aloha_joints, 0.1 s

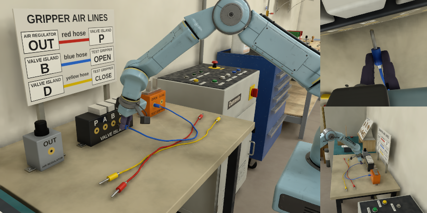R joints -17 51 8 80 -33 40 27, 687 218 58, 31 0 -95, 0 -100 0, 13. Torso joints 531. Base. Camera 83 876 436, 53 -78 -33, -82 -57 1
[-0.291, 0.883, 0.134, 1.401, -0.571, 0.696, 0.478, 0.18, 0.531, 0.000, 0.000, 0.000]

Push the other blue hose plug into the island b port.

[-0.285, 0.898, 0.136, 1.372, -0.572, 0.710, 0.462, 0.00, 0.531, 0.000, 0.000, 0.000]
